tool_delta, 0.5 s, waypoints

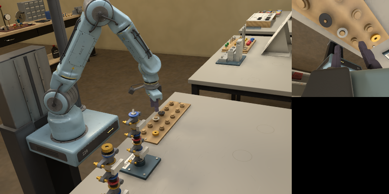R -17 572 1112, 0 100 0, 34 0 -94, 42. Base. Camera 666, -4 43 90, 100 9 0

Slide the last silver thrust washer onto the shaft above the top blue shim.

R507489516500500499500
